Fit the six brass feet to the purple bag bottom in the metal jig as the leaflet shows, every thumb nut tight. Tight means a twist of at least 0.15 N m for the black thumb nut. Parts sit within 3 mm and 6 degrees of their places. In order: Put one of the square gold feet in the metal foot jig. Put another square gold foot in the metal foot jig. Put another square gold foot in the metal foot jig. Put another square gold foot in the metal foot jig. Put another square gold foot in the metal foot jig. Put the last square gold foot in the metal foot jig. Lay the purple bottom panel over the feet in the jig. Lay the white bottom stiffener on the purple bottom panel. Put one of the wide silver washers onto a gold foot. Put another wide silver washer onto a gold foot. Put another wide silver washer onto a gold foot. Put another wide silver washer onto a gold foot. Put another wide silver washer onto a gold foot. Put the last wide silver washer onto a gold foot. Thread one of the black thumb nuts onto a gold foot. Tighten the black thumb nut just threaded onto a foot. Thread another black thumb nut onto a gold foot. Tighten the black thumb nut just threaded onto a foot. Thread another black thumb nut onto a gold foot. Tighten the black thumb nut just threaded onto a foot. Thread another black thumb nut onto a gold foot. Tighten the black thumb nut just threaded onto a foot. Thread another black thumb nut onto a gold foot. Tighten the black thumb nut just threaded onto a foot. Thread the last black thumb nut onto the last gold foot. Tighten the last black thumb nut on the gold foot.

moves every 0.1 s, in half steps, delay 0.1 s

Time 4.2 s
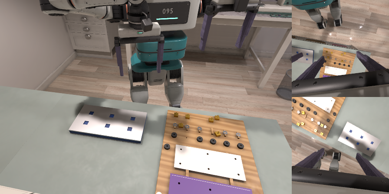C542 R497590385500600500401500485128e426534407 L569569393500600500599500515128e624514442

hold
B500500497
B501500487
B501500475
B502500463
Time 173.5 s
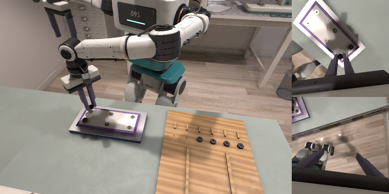C542 R401591460500600500418500557128e383550527 L441631378501600501432501427020e513553365

L500512500
hold
hold
hold
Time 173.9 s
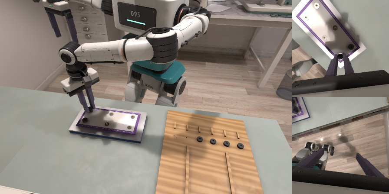C542 R401591460500600500418500557128e383550527 L441634378500600501433500426020e513554365

L500504498
L500508498498500500500
L500508500
L500508502
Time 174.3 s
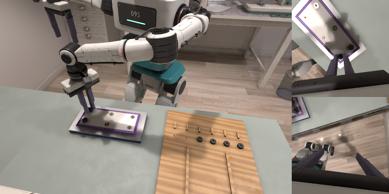C542 R401591460500600500418500557128e383550527 L440635378500600500433500426020e513554365

hold
hold
hold
L500500500500546500500
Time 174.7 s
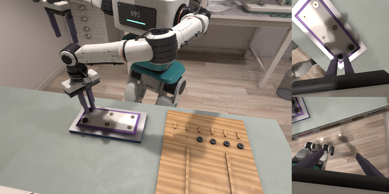C542 R401591460500600500418500557128e383550527 L441635378500600500433500426020e513555365

L500500500500592500500
L500500500500606500500
L500500500500608500500
L498500500500608500500
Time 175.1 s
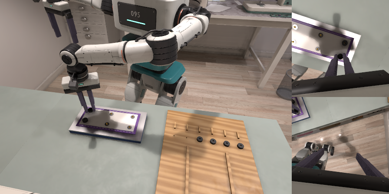C542 R401591460500600500418500557128e383550527 L441635378500600500400500493020e513556365

L498500500502608500500
L498500500502610500500
L498500500500610502500
L498500500500608502500
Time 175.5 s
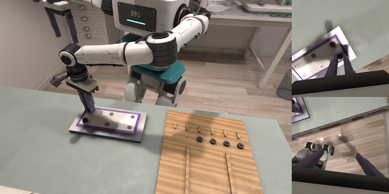C542 R401591460500600500418500557128e383550527 L441635378501600500428501570020e513557365

L498500500500608502500
L498500500500608502500
L498500500502608502500
L498500500502610500500
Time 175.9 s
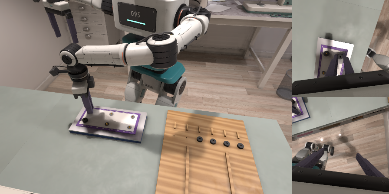C542 R401591460500600500418500557128e383550527 L441635378500600500503500600020e514558364

L498500500500610502500
L498500500500608502500
L498500500500608500500
L498500500500608500500
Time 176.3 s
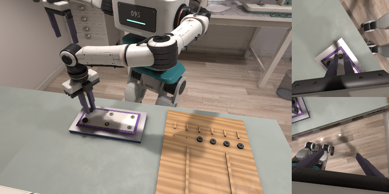C542 R401591460500600500418500557128e383550527 L441635378501600500576500564020e514559364

L498500500500608502500
L498500500502610502500
L498500502502610500500
L498500502500608500500
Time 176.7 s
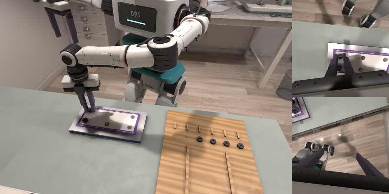C542 R401591460500600500418500557128e383550527 L441636378500600500599500486020e514560364

L498500502500608502500
L498500502500608502500
L498500502500608500500
L498500502500610500500
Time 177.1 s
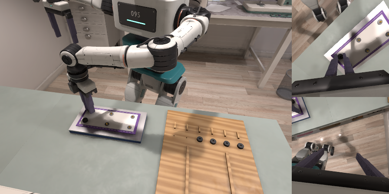C542 R401591460500600500418500557128e383550527 L441636378500600500557499417020e514560364

L500500500502602500510
L500500500502562500509
L500500500500522500500
hold
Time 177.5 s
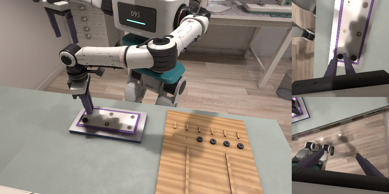C542 R401591460500600500418500557128e383550527 L440636378500600500510500401030e514561364

L500500500500492500500
L500500500500454500500e500492498
L500500500500412500500
L500500500500396500500
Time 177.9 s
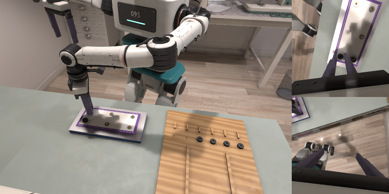C542 R401591460500600500418500557128e383550527 L440636378500600500534500406029e514560364

L500500500500394500500
L500500500500392500500
L500500500500392500500
L500500500500394500500
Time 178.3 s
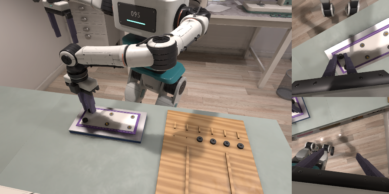C542 R401591460500600500418500557128e383550527 L440635378500600500592500461029e514559364

L500500500500394500500
L502500500500394500500
L500500500500394500500
L500500500500392500500
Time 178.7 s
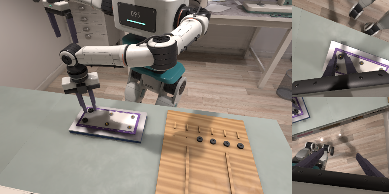C542 R401591460500600500418500557128e383550527 L440635378500600500587500550029e514559364

L500500500500392500500
L500500498500394500500
L500500500500394500500e496492501
L500500500500392500500
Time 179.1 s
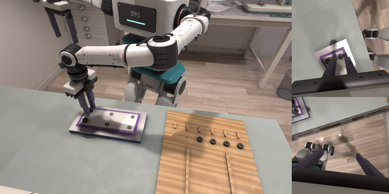C542 R401590459500600500418500557128e383550527 L441636378500600500522500598029e514558364

L500500500500394500500
L500500500500394500500
L500500500500392500500
L500500500500392500500
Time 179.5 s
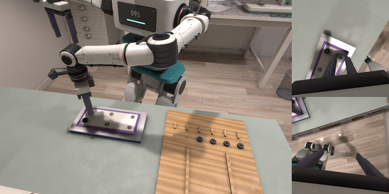C542 R401591460500600500418500557128e383550527 L440635378500600500452500588029e514558364

L500500500500394500500
L500500500500394498500
L500500500500394498500
L500500500498394500500e500486502
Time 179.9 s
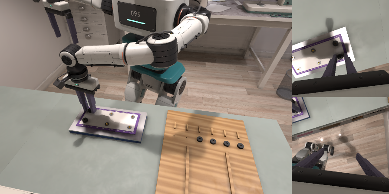C542 R401591460500600500418500557128e383550527 L440636378500600500401500514029e513557364

L500500500498392500500
L500500500500392500500
L500500500500402500471
L500500500500440500500
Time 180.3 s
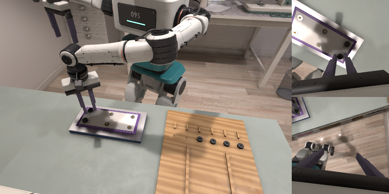C542 R401590460500600500418500557128e383551527 L440636378500600500416500446029e513555365

L500500500500478500500
L500500500
hold
hold
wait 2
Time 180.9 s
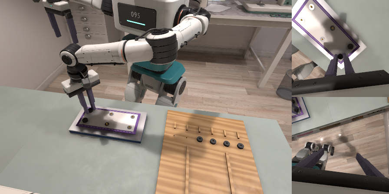C542 R401591460500600500418500557128e383551527 L441636378500600500427500431021e513555365

L500500500500546500500
L500500500500594500500
L500500500500608500500
L500500500500608500500
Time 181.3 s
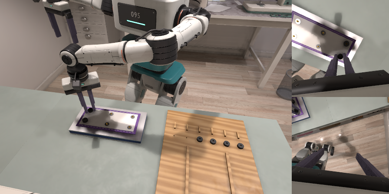C542 R401591460500600500418500557128e383551527 L441636378500600500402500481021e513556365

L500500500500608500500
L498500500502608500500
L498500500502608500500
L498500500500610502500
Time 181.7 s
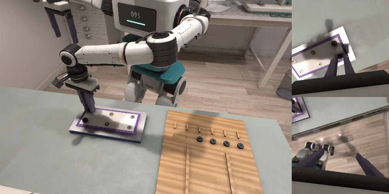C542 R401591460500600500418500557128e383551527 L441636378501600501420500560021e513557365

L498500500500610502500
L498500500500608502500
L498500500500608502500
L498500500500608500500
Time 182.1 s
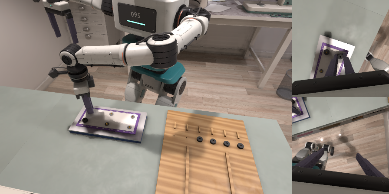C542 R401591460500600500418500557128e383551527 L441636378500600500481500598021e514558364

L498500500500608500500
L498500500500610502500
L498500500502610502500
L498500500502608500500
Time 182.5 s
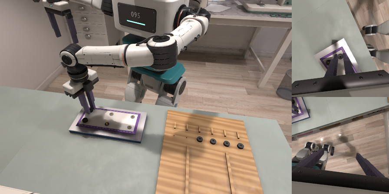C542 R401591460500600500418500557128e383551527 L441636378500600500568500573021e514559364

L498500500500608500500e502494500
L498500500500608502500
L498500500500608502500
L498500500500610500500
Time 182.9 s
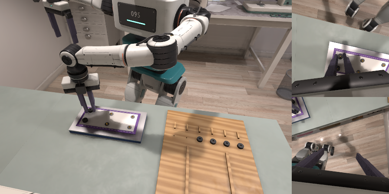C542 R401591460500600500418500557128e383550527 L441636378500600500600500499021e514559364

L498500500500610500500
L498500502500608502500
L498500502502608502500
L498500500502608500500
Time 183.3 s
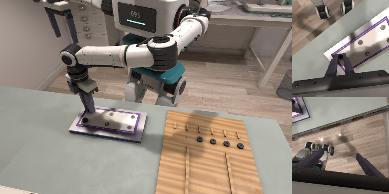C542 R401591460500600500418500557128e383550527 L441636378500600500574500432021e514560364

L498500502500608500500
L500500502500602502510
L500500500500564502508
hold
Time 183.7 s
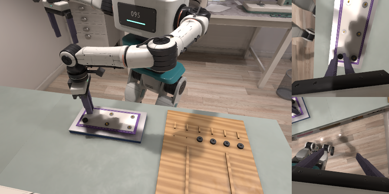C542 R401591460500600500418500557128e383550527 L441636378500600500503500400024e514560364

L500500500500502500500
L500500500500492500500
L500500500500454500500
L500500500500412500500
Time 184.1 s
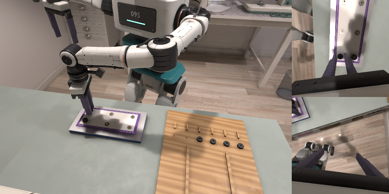C542 R401591460500600500418500557128e383550527 L441636378500600500509500400029e514560364

L500500500500394500500
L500500500500392500500
L500500500500392500500
L500500500500392500500e498494500
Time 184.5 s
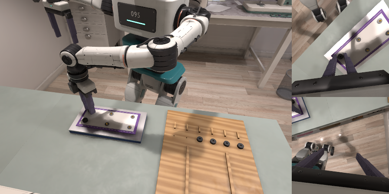C542 R401591460500600500418500557128e383550527 L441636378500600500584500446029e514560364

L500500500500392500500
L500500500500390500500
L500502500500390500500
L500500500500392500500
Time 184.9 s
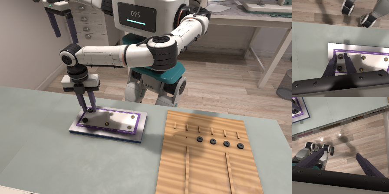C542 R401591460500600500418500557128e383550527 L440636378500600500599500516029e514559364

L500500500500392500500
L500500500500392500500
L500500500500392500500e502492500
L500500500500392500500
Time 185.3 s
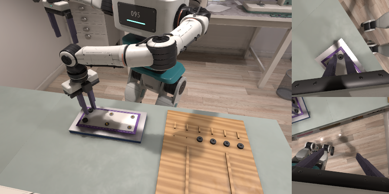C542 R401591460500600500418500557128e383550527 L440636378500600500554500584029e513559364

L500500500500392500500
L500500500500392500500
L500500500500390500500
L500500500500390500500
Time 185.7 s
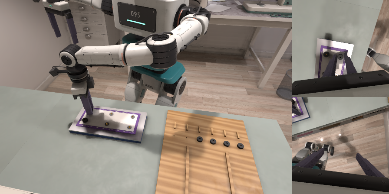C542 R401591460500600500418500557128e383550527 L440636378500600500464500593029e513558364

L500500500500392500500
L500500500498392500500
L500500500498392500500
L500500500500392500500
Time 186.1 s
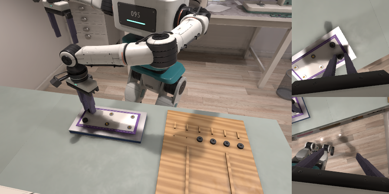C542 R401591460500600500418500557128e383550527 L440636378500600500411500545029e513558364

L500500500500392500500e502490500
L500500500500392500500
L500498500500392500500
L500500500500398500471
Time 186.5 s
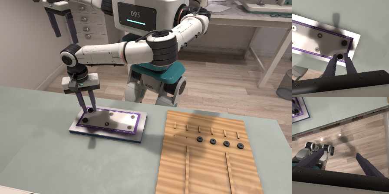C542 R401591460500600500418500557128e383550527 L440636378500600500407500464029e513556365

L500500500500438500500
L500500500500480498500
hold
L500500500500500500500
